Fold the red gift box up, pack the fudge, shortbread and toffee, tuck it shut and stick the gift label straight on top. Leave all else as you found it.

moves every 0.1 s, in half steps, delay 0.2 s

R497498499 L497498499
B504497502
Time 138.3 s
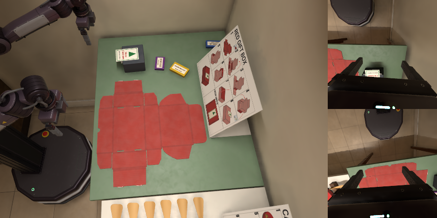C563 R402712346500600500499500600110e327684302 L410722463500600500499500600110e332683418

B514490507
B526481512
R507504491 B535475516
R509504490 B540472519
B539472518
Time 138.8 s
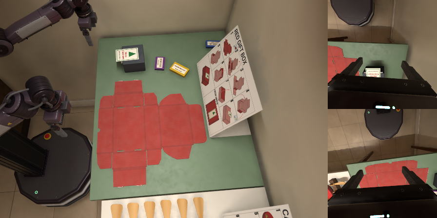C563 R411711342500600500496500600110e339684296 L415722459501600500496500600110e340683412

B532477515
B521485510
hold
L487498505
hold
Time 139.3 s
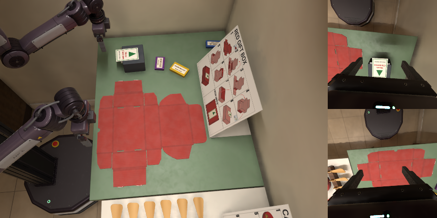C563 R428712336499600500491500600110e356684286 L427722453500600501491499600110e352684403

hold
hold
hold
hold
hold
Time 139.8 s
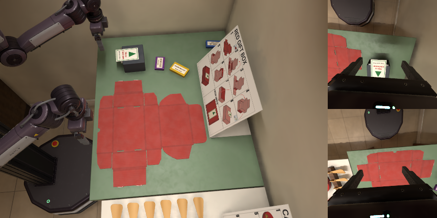C563 R427712337500600500491500600110e356684287 L426722454500600500491500600110e352683404

hold
hold
L499498498
L507498495502502499500
L518496491503506497500
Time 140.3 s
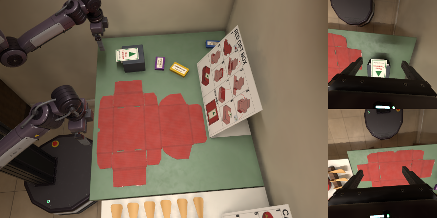C563 R426712337500600500491500600110e356684287 L425722454500600500491500600110e351683404

L531492487502514495500
L546488481506520494500
L563486473509528490500
L579482465510534488500
L593478456512540485500
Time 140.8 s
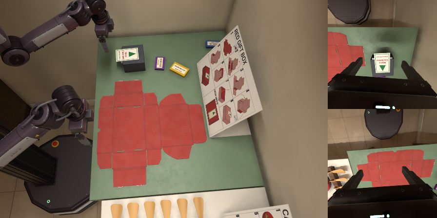C563 R427712337500600500491500600110e356684287 L436720450506600504507495600110e355683405

L604470446515546482500
L612466432517552481500
L615460418520556480500
L617456405522562477500
L616452392523566477500
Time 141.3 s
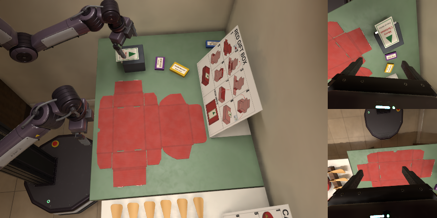C563 R427712337500600500491500600110e356684287 L465713433525596512547477585110e365681408

L612452379525570476500
L600454371528574477500
L586458361530576478500
L571466355530578478500
L553478358533578480500
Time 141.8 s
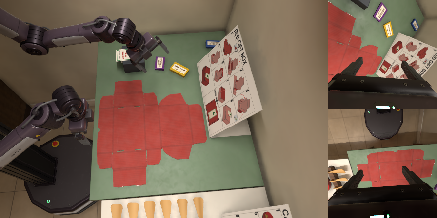C563 R427712337500600500491500600110e356684287 L494701400552585509580448530110e380675412

L535492362534578483500e550464516
L519508376536578489500e551460518
L503524395538578493500e548458517
L489540415539574497500e545456518
L479552442538570499500e542454517
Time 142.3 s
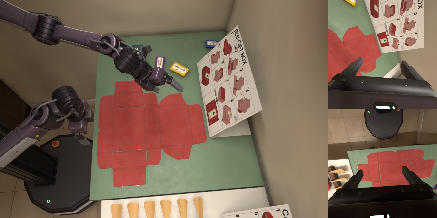C563 R427712337500600500491500600110e356684287 L503701365563577493566441453110e393665416

L474562469537566504500e538454516
L469568496539560507500e538452516
L465568521536556512500e535452515
L467562544531550516500e533450514
L466552559525542523500e531444514
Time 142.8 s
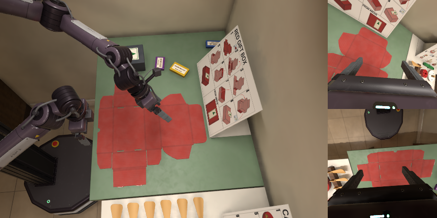C563 R427712337500600500491500600110e356684287 L496719358553584487524470408110e403652422

L462538573516534528500e530442513
L462522577511524530500e526444512
L463508581507514531500e520446510
L463496581506506530500e519454506
L466488578506502528500e517458500
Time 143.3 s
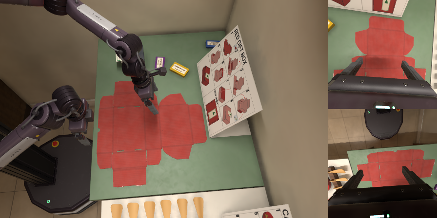C563 R427712337500600500491500600110e356684287 L487728378527596488501487401110e409638427

L468484571504500524500e513462502
L472480563503496520500e510466503
L475480554502494518500e509474497
L481480543501494515500e507480495
L486484531501496510500e508484493
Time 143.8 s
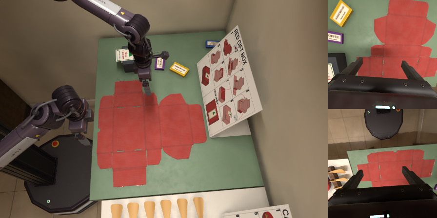C563 R427712337500600500491500600110e356684287 L479725398506600492505492400110e412628430

L488488519503498508500
L492492507
hold
hold
hold
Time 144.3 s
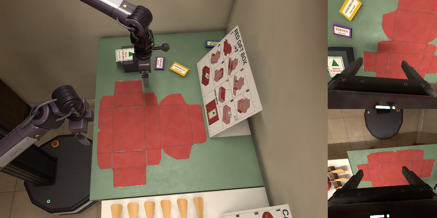C563 R427712337500600500491500600110e356684287 L478722403500600493507493400110e412625430

hold
hold
L495498498
L494498496
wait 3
R500498500501498497500
R505500507501494496500
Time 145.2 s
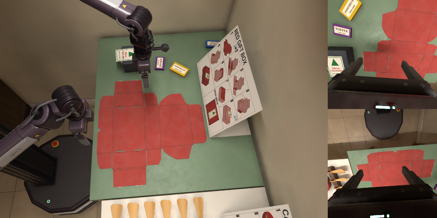C563 R427712337500600500491500600110e356684287 L477722402500600493507493400110e412625430

R511502517504488492500
R518502527506480487500
R523500541506472481500
R527498556506462476500
R528496577506448470500
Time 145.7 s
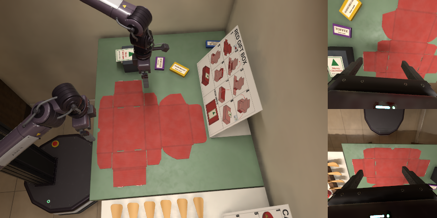C563 R432712345512599505473499596110e358684287 L477722402500600493507493400110e412625430

R524490597505430466500
R512488610500416464500
R494488613493406464500
R479494601483400466500
R468504588475396466500e570482517
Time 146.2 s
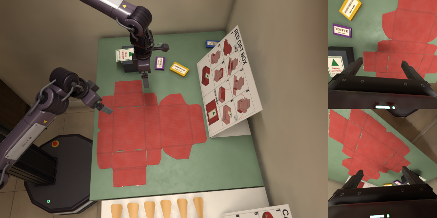C563 R436710370531593519421515560110e369682288 L477722402500600493507493400110e412625430

R460516572469392467500e576476517
R454532550461388469500e576472515
R457546522453386470500e575466513
R468556493447386472500e581458511
R485562465446392479500e583450506
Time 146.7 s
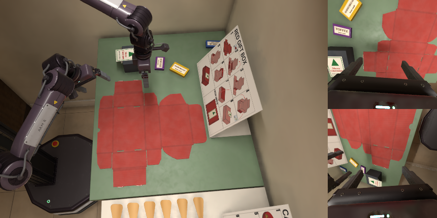C563 R426717387536590523421543457110e390675291 L477722403500600493507493400110e412625430

R509556443449406489500e580442499
R530546430456422497500e578434491
R543536419460434502500e576428486
R555526404462446507500e569424486
R566518389462458512500e562420484
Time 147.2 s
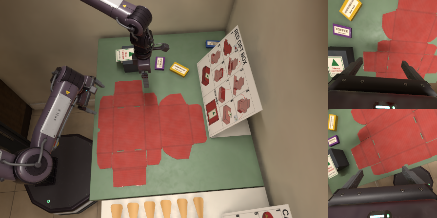C563 R430731373530595510488515402110e411659289 L477722402500600493507493400110e412625430

R578512381464470517500e551422484
R588504385474484522500e540430481
R590498402487496524500e529442481
R588490415497504522500e522452484
R585482429504506518500e519454487
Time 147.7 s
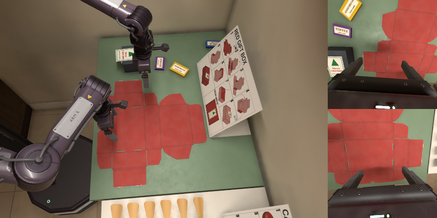C563 R452735343513599491513489401110e424640283 L477722402500600493507493400110e412625430

R579476442509506514500e513462489
R573470448512506510500e509468490 L496496499
R565468455513504506500e508470493
R556468461512502504500e508472497
R548470468511502502500
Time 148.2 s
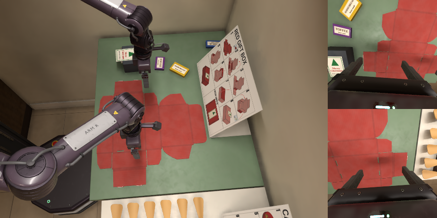C563 R474728327500600499509499400110e427629278 L477722402501600493507493400110e412625431

R538472476511502500500
R525480480506502500500
R514486486504502499500
hold
hold
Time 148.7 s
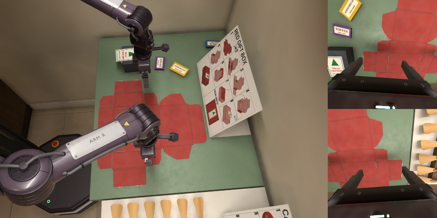C563 R484722320499600507507507400110e428625275 L477722402500600493507493400110e412625431

hold
hold
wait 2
R493498498
hold
hold
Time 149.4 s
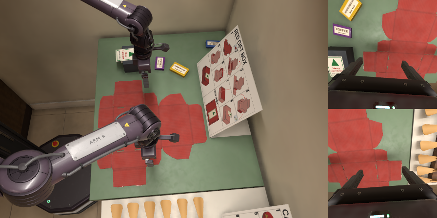C563 R484722320500600507507507400110e428625275 L477722402500600493507493400110e412625431

R495496498500500500460 L496498499500500500460
R495496498500500500460 L496498499500500500460
R497496497500500500460 L496496499500498500460
hold
L497498499500500500460
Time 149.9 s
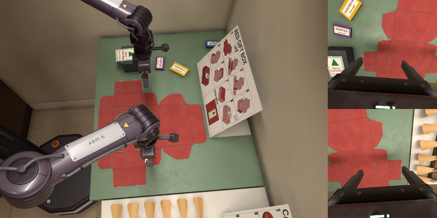C563 R483722320499600507507507401110e428625274 L477722402500600493508493401098e412625431

R496498499500500500460 L497498499500500500467
R496498499500500500461 L496498499
hold
hold
hold
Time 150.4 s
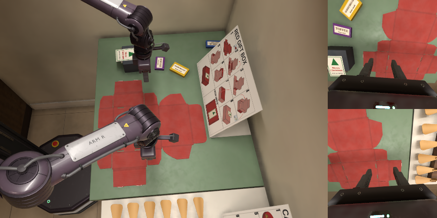C563 R483722320499600507507507400050e428625274 L477722402500600493508493401050e412625431

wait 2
R496502499 L496502499
R496514499e502514512 L496512499e505516490
R496528499e502530512 L496528499e505532490
R497540499e502544512 L497542499e504544488
R499550498e501550515 L497550499e505550485
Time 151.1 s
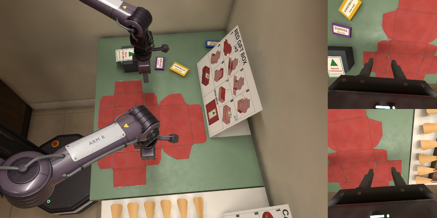C563 R483725320499600507507507401050e428628275 L477725402500600493508493401050e412628431

R497556497e499554515 L497554499e505554485
R496550499e500550513 L496548499e504550488
R496542499e501546510 L496542499e503546490
R496538499e501546510 L496540499e505546490
R496542499e500548511 L497542499e504548488
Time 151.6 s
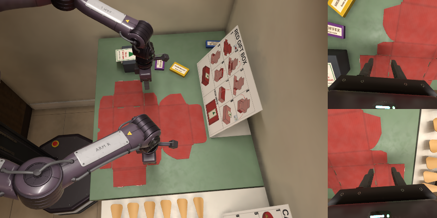C563 R483740320499600507507507401050e428641275 L477740402500600493508493401050e412641430

R496540499e501546510 L497536499e505546490
R497526499e502536506 L497526499e502536495
R497508499e503518508 Le502520493
L496500499
hold
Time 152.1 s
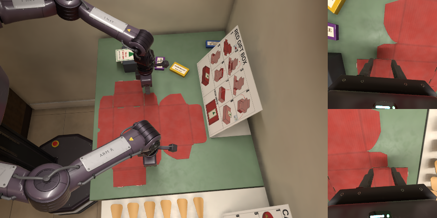C563 R483748320499600507507507400050e428651274 L478748402500600493508493401050e412651431

R495502498
hold
R497504499 L496502499
R498526501 L496524499
R496552501 L494552502499502498500
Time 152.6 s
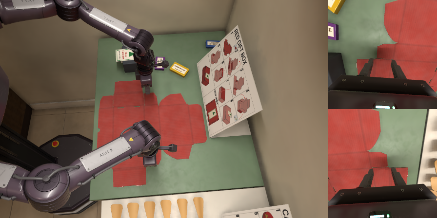C563 R483748320499600507507507400050e428651275 L477748402500600493508493401050e412651431

R496564501500498500500 L494566502
R499562503 L497564503
R498548501 L496546499
R497528497 L496526499
R495516498 L496516499
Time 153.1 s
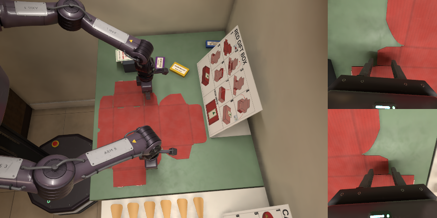C563 R484764321499600507508507401050e426659284 L477764403500600493507493401050e412659424

R495514498 L495514498
R495510498 L496510499
hold
hold
R493506511 L496504484
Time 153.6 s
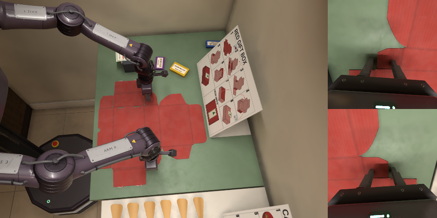C563 R484766321500600506508506401050e426661286 L477766403501600493507493400050e413661421

R492502520 L499500473
R493502522 L498500471
R490502514 L495500485
R477502506 L480500490
R460502506 L462500490
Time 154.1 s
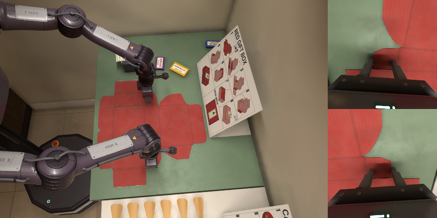C563 R484766323500600505508505400051e426661288 L478766400501600494507494400051e413661420

R446502504 L449500489
R443500506 L447500489
R444500505 L448500491
R451502505 L454500491
R469502507 L471500491
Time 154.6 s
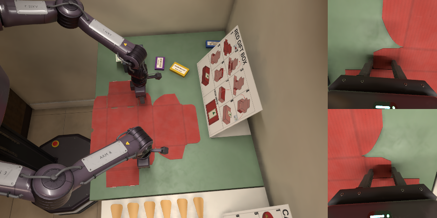C563 R474766322500600505508505400051e425660275 L468766400502600494507494400051e408660433

R484502504
R492504494 L494502502
R493506486 L494506513
R493508486 L492506513
R493508486
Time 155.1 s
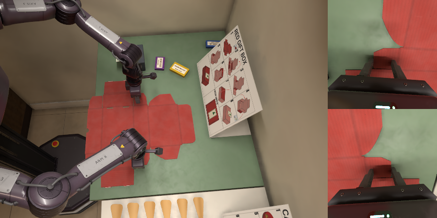C563 R471766322500600507508507401049e424660271 L464766400501600493507493400049e406660436

hold
hold
R495510504 L497508492
R494510519 L498508477
R494510519 L498508477
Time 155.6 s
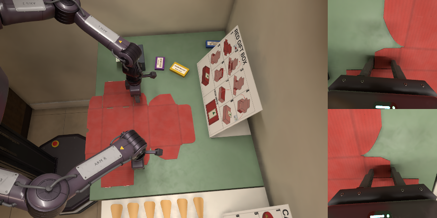C563 R471766322500600507508507401050e424661272 L464766401501600493507493400051e406660436

R493508517
R493500517 L498498482
R493490517 L498488482
R494474519 L499474479
R494460524 L499460475
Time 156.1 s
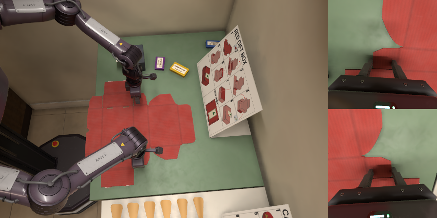C563 R471766323499600505508505400052e425661273 L464766400500600495507495400052e407660435

R490454531 L499452467
R491454539506498500500 L498454458
R492462548 L500462451
R491472552509498501493 L500472447492502501493
R489484553515498501500 L500486447485500501500
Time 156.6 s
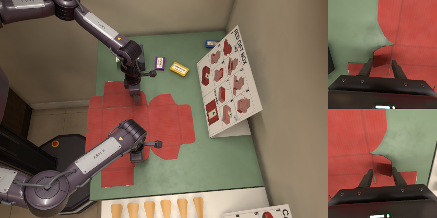C563 R470754327500600504508504400053e426656273 L465754395501600496508496400053e408655436

R489498553522498503488 L501500449478500499488
R490514561530500506500 L502514440470502498500
R489530570536500506500 L503530431463502498500
R490552561538498505500 L502550440461500499500
R490564544534500507500 L500562458464500500500
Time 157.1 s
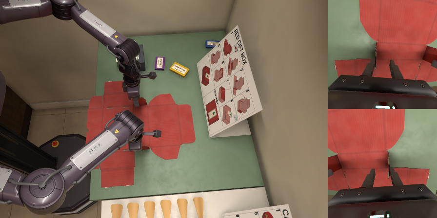C563 R469749343499597525508525404040e426656273 L466749379503597475506475404040e408656435

R497544539536500504500 L505542462464500496500
R490524525530500500500 L497526474471500496500
R486514509519500500500 L488512485483500495500
R492498503506500500500 L491496493495500498500
R499468498496500499500 L497468499504500501500
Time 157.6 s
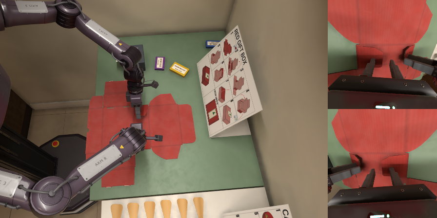C563 R468760350496589546508546412041e422666270 L466760373504588453506453412040e403666437

R499438498489500498500 L501440502511500502500
R499424496487500498500 L499424503513500502500e513454508
R490426491487500498506 L489426506513500502506
R461448467485500499500 L454448525515500501500
R429474438480500499510 L420474548520500501510
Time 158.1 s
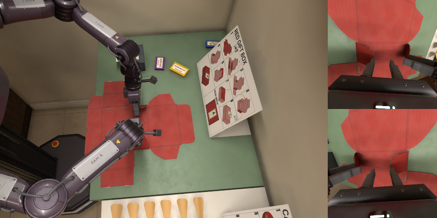C563 R468745349497592538508538408041e424658267 L466745373503592461507461408040e405657440

R427494416480500499500 L414494567520500501500
R444508403480500499500 L427508581520500501500
R463522396481500500500 L443522595518500504500
R476528392483500500500e476490451 L456528601518500504500
R482530390482500498500e474488452 L463530603518500502500
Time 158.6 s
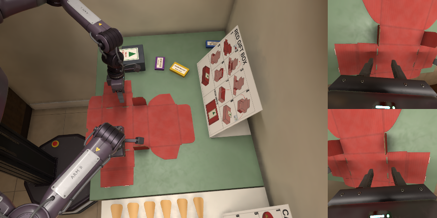C563 R452744327499598521508521403051e418655251 L447744393502598478507478403050e393653455

R483530393482500498500e474492458 L461532599516500503500
R483546406487500498500e476502468 L466546589513500502500
R487558422491500499500 L474556575511500500500
R493540451494500500500 L486540543
R498514484 L497514514
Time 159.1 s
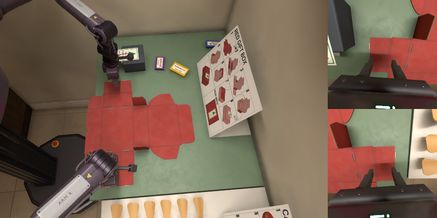C563 R448756300500600508508508401051e410654239 L438756418501600492507492401050e383653462

hold
hold
hold
hold
L497498499
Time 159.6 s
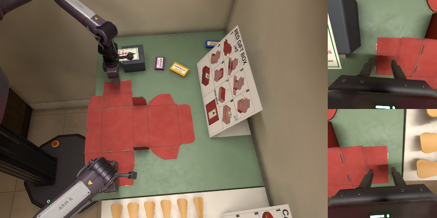C563 R448757298499600507508507401051e410655239 L438758420501600492508492401050e383653462

R500498500
hold
hold
hold
R489528498 L488526496
R480552499 L479552495
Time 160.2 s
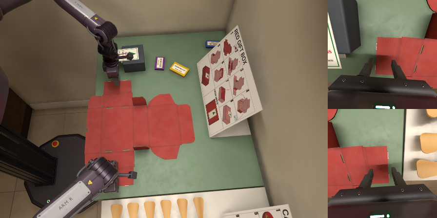C563 R448757298499600507508507401051e410655239 L438757420501600492508492401050e383653462

R482550498 L483550495
R494530500 L496530499
L498514501
R496512501 L497512497
R495510517 L498510484
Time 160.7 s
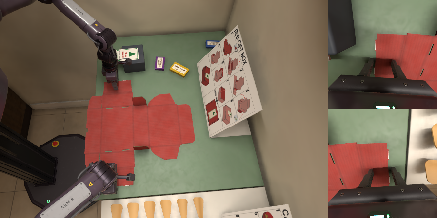C563 R445766298500600506508506401051e410659241 L436766419501600493508493401050e383657460

R494510530 L500510470
R494508532 L499508468
hold
R495500517 L500500481
R495490517 L499490479
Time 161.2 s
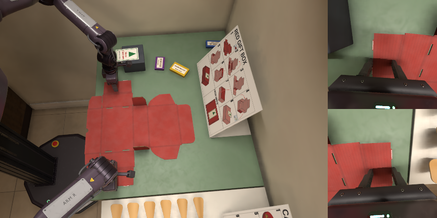C563 R445766300500600505508505400052e411659243 L436766418501600495508495400052e385658459

R494476519 L498476477
R494462524 L499462475e505482502
R493454532 L500454466
R493456541 L502456459
R492462548507498502506 L501464451494502500506
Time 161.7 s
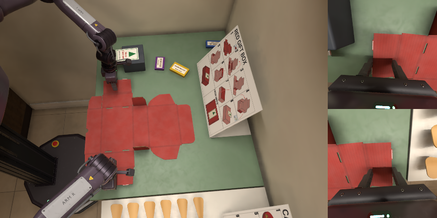C563 R445759302500600504507504400054e411657242 L436759416501600495508495400054e385654460

R492466550 L503468450
R494460530 L502460470491502499500
R491454503 L492454494
R457464492 L455464499496500499510
R418480502 L419480482
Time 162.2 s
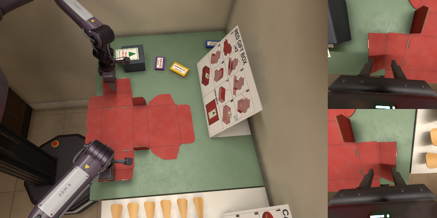C563 R444748307499600506508506401050e412653242 L436748411501600493507493400050e384651461

R402504512 L406502470
R414522520e496514501 L420522461
R446550534 L453550453500500500490
R478568544 L487568452
R494548530 L500548470
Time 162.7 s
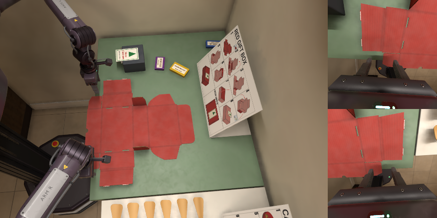C563 R424751312500600507508507401050e410657240 L416751402501600492507492401060e378653464

R497514510
L496498499
hold
hold
hold
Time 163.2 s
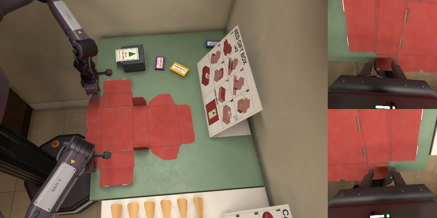C563 R423757316499600507508507401050e411660244 L416757399501600492507492401050e381657462

hold
hold
hold
hold
L500500500
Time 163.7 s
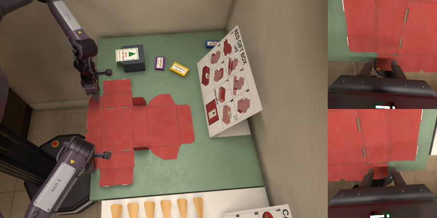C563 R423757316499600507508507401050e411660244 L417757399501600492507492401050e381657462

hold
hold
hold
R497528499 L497524497
R496552501 L496548495503500501500
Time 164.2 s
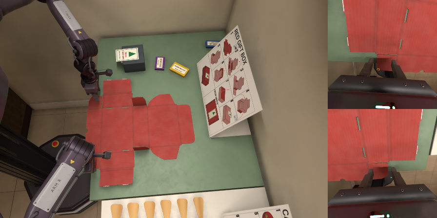C563 R423757316499600507508507401050e411660244 L417758399501600492507492401050e381657462

R496548501 L496546495
R497530499 L499528496e510508492
R497514499 L497514499
R496512501 L497510497
R495510515 L498508484
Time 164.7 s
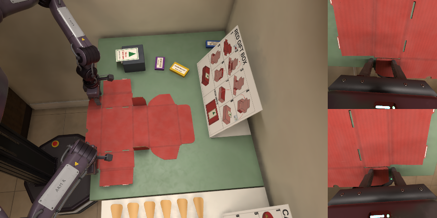C563 R423766316500600506508506401050e411664246 L417766398501600494507494400050e384660459

R493510528 L500506470
R494508530 L500508470
L500506481
R495500517 L500498481
R495490517 L500488481
